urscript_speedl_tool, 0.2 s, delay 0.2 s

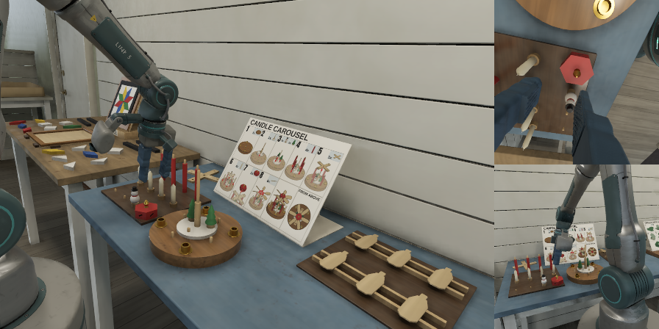R -261 311 785, -20 97 15, -75 -6 -66, 45. Base. Camera 442, 2 31 95, 100 -7 0

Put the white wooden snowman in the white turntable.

speedl(in_tool([-0.078, 0.048, 0.086, 0.12, 0.02, 0.25]), a=5)
rq_move(126)
set_base([0.000, 0.000, 0.00])
